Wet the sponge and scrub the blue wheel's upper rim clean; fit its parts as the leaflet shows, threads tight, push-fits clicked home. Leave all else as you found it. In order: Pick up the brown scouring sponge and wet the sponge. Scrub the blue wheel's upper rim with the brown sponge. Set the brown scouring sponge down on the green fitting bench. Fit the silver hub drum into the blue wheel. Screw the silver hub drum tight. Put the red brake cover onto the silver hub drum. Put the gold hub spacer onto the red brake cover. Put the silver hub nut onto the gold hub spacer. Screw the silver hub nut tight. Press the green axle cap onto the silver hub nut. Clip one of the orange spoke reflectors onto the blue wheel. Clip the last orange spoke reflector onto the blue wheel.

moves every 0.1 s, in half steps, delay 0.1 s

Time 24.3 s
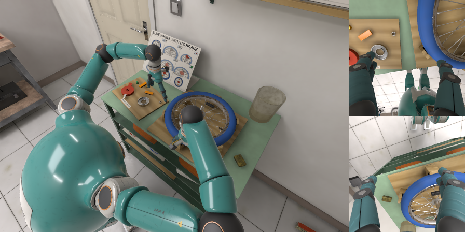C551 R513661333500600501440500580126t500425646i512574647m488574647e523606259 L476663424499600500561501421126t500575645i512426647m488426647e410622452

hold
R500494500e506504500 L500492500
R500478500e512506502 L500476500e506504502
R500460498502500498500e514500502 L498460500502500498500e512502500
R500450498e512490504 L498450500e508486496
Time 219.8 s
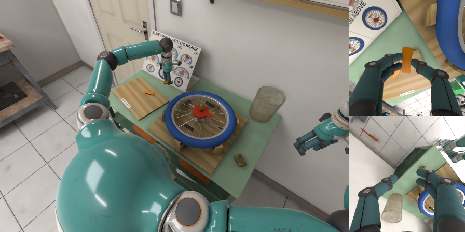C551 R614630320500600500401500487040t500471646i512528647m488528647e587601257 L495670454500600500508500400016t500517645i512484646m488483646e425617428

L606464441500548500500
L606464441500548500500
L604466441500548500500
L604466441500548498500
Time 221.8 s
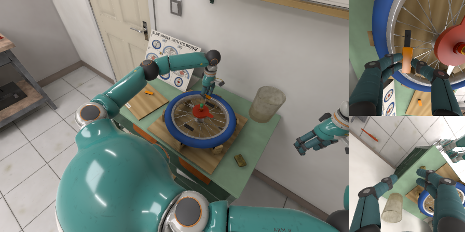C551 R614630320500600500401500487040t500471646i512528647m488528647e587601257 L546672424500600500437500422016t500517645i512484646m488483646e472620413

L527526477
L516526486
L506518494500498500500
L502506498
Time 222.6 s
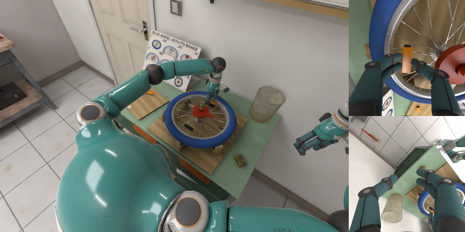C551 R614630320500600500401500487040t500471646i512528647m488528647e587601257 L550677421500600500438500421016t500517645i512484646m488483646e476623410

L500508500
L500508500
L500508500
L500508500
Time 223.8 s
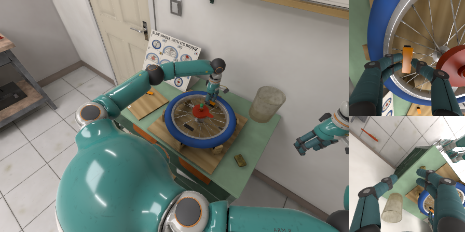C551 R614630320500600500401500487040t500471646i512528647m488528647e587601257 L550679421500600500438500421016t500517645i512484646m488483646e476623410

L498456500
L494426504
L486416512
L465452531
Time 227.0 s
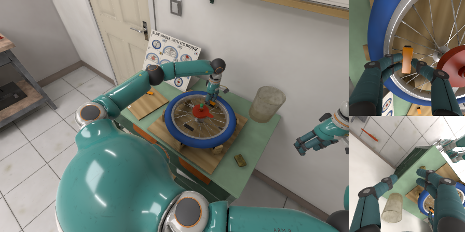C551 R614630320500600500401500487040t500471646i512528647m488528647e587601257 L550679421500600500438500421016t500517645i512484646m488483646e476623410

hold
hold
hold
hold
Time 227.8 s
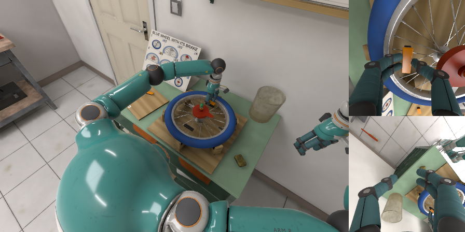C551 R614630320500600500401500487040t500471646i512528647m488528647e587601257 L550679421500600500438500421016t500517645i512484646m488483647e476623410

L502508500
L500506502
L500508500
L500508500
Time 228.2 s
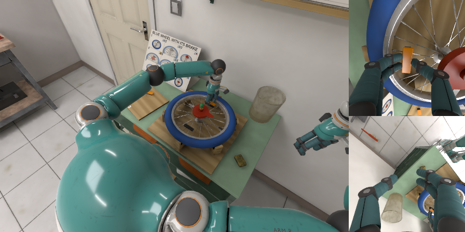C551 R614630320500600500401500487040t500471646i512528647m488528647e587601257 L550680421500600500438500421016t500517645i512484646m488483647e477624409

L500500500
hold
hold
hold
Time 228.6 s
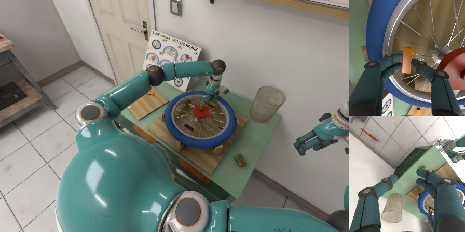C551 R614630320500600500401500487040t500471646i512528647m488528647e587601257 L550680421500600500438500421016t500517645i512484645m488483647e477624409

hold
hold
Lt500491496i500507497m500506498
Lt500497499i500503499m500502499
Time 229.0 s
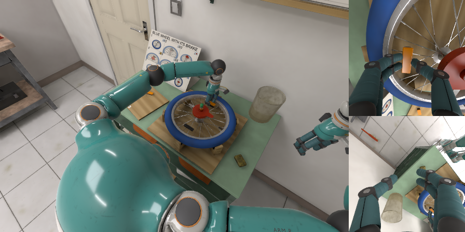C551 R614630320500600500401500487040t500471646i512528647m488528647e587601257 L550680421500600500438500421016t500517645i512484646m488483647e477624409

Lt500501500i500499500m500499500
L500500500t500502500i500498500m500498500
Lt500503500i500497500m500497500
hold
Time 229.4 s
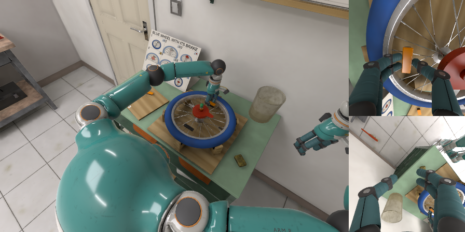C551 R614630320500600500401500487040t500471646i512528647m488528647e587601257 L550680421500600500438500421021t500520645i512482646m488481647e477624409

Li500499500m500498500
Lt500501500
Lt500501500i500499501
hold
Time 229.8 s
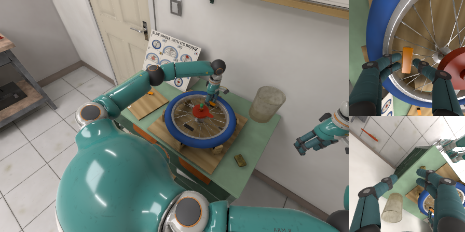C551 R614630320500600500401500487040t500471646i512528647m488528647e587601257 L550680421500600500438500421024t500521645i512480646m488479647e477624409

hold
L500478500t500503500i500497500m500497500
L498452500500498500500
L496422502
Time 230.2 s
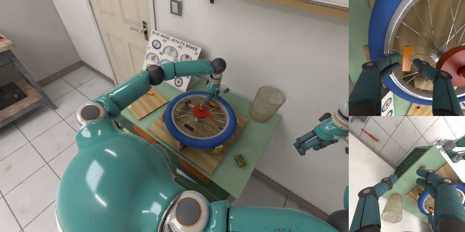C551 R614630320500600500401500487040t500471646i512528647m488528647e587601257 L550675421500600500439500421029t500524645i512478646m488477647e476621409

L486408506500496500500
L451424521500494500500
L417458537500494500500
L399494547500494500500
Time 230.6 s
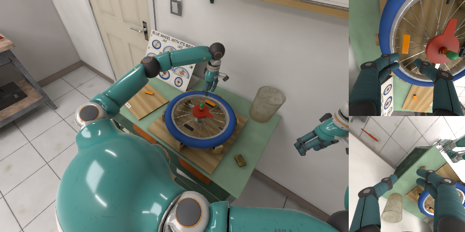C551 R614630320500600500401500487040t500471646i512528647m488528647e587601257 L540659425500600500442501419031t500524645i512477646m488476647e467614416

L394518549500494502500
L395528547498492502500
L395530547498492500500
L392530549500494500500
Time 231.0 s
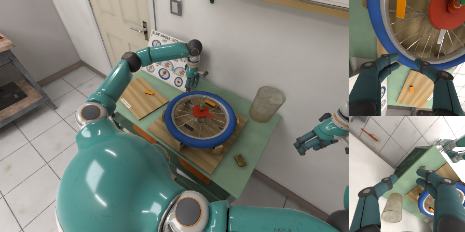C551 R614630320500600500401500487040t500471646i512528647m488528647e587601257 L517665436500600500446500416031t500524645i512477646m488476647e443617426

L392530549500494502500
L394530549500492502500
L397532547500492500500
L397536547500494500500
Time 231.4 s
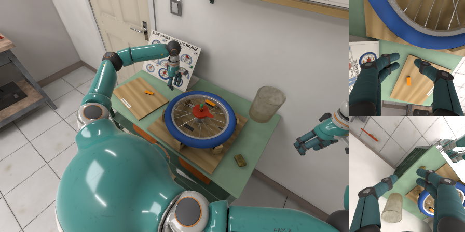C551 R614630320500600500401500487040t500471646i512528647m488528647e587601257 L493671446500600500451500413031t500524645i512477646m488476647e420619429

L399544547500494500500
L403550545500492500500
L405554543500492502500
L407556541500494502500e437498482
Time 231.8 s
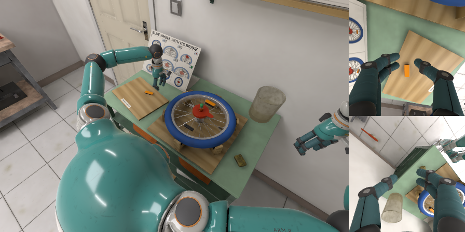C551 R614630320500600500401500487040t500471646i512528647m488528647e587601257 L470682456500600500456500410031t500524645i512477646m488476647e402620426

L413554539500494500500e447494482
L433542532
L455528523
L478514511
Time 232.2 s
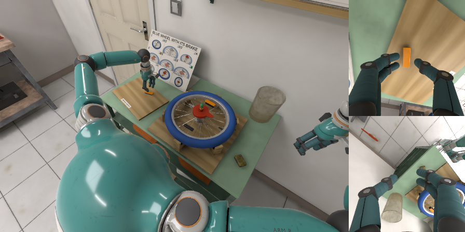C551 R614630320500600500401500487040t500471646i512528647m488528647e587601257 L455691463500600500458500409031t500524645i512477646m488476647e393619423

L494504502
hold
hold
L500500500
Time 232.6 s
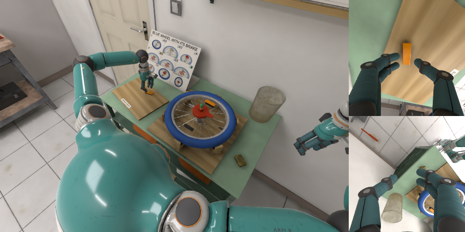C551 R614630320500600500401500487040t500471646i512528647m488528647e587601257 L454692463500600500458500409031t500524645i512477646m488476647e393619423

hold
hold
L502516500500498500500
L504532500500496500500
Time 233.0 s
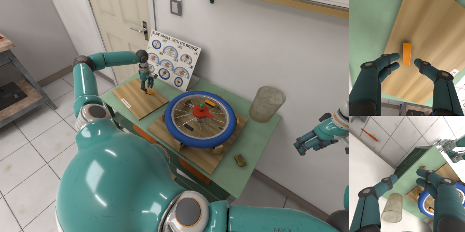C551 R614630320500600500401500487040t500471646i512528647m488528647e587601257 L454693463500600500459500409031t500524645i512477646m488476647e393620423

L504538500
L502532500
L500520500
hold
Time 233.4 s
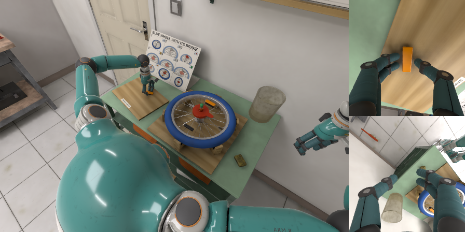C551 R614630320500600500401500487040t500471646i512528647m488528647e587601257 L455700463500600500460500409031t500524645i512477646m488476647e394623423

hold
Lt500496500i500504500m500504500
Li500505500m500505500
Lt500495500
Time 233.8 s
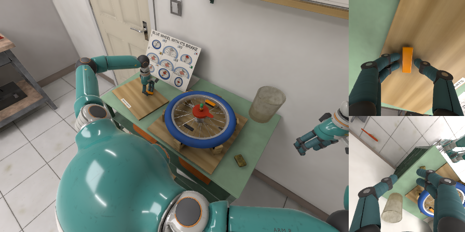C551 R614630320500600500401500487040t500471646i512528647m488528647e587601257 L455700463500600500459500409026t500522645i512480646m488478647e394623423

Lt500495500i500505500m500506500
Lt500495500i500505500m500506500
Lt500495500i500505500m500506500
Lt500501500i500499500m500506500
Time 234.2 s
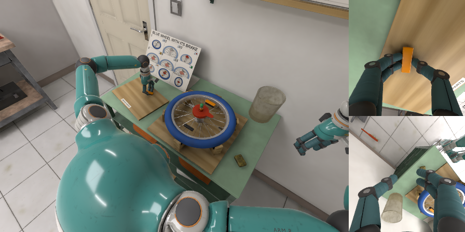C551 R614630320500600500401500487040t500471646i512528647m488528647e587601257 L455700463500600500459500409018t500518646i512483647m488482647e394623423

Lt500495498i500504498m500505498
Lt500490496i500508497m500507497
Lt500485494i500511496m500510496
Lt500486495
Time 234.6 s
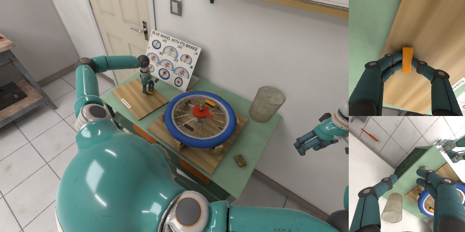C551 R614630320500600500401500487040t500471646i512528647m488528647e587601257 L455700463500600500459500409016t500517645i512484646m488483647e394623423

hold
Lm500510496
hold
hold
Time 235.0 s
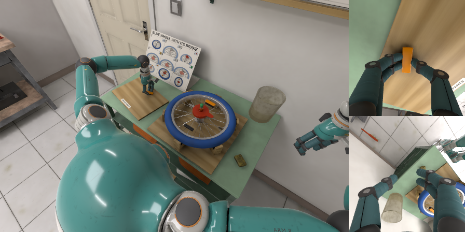C551 R614630320500600500401500487040t500471646i512528647m488528647e587601257 L455700463500600500459500409016t500517645i512484646m488484647e394623423

L500480500
L502456494
L517436475
L531428453500502500500
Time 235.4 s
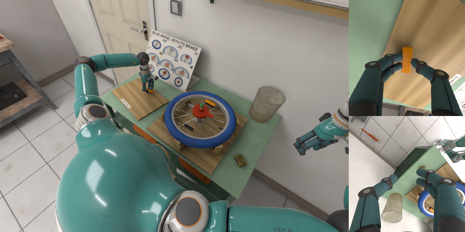C551 R614630320500600500401500487040t500471646i512528647m488528647e587601257 L456692461500600500460500409016t500517645i512484646m488484647e393620423

L548434431500506500500
L557448416498508500500
L563454410498508500500
L563454408498508502500e536486511
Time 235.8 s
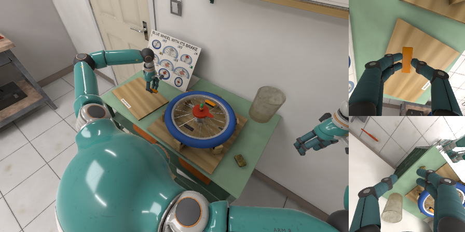C551 R614630320500600500401500487040t500471646i512528647m488528647e587601257 L469679443500600500455500411016t500517645i512484646m488484647e396617424

L563454408500510502500e546490513
L563456408500510500500e552494514
L563460408498510500500
L565462406498510500500
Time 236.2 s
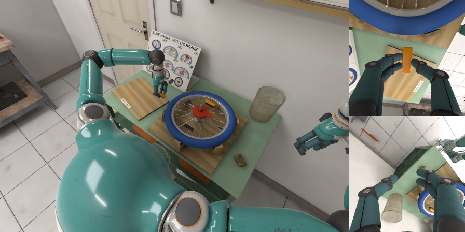C551 R614630320500600500401500487040t500471646i512528647m488528647e587600257 L483669423500600501448500414016t500517645i512484646m488484647e408615427

L565464408498510500500
L565462408498510500500
L563462406500510500500
L563470408500510500500e598484491
